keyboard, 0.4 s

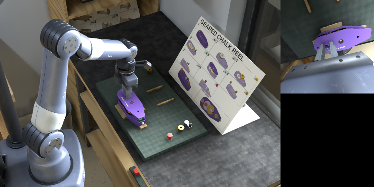R -59 1175 1182, -1 100 0, 47 0 -89, 19. Base. Camera 1273, 0 71 71, 100 0 0

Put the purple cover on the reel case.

> f9 x8
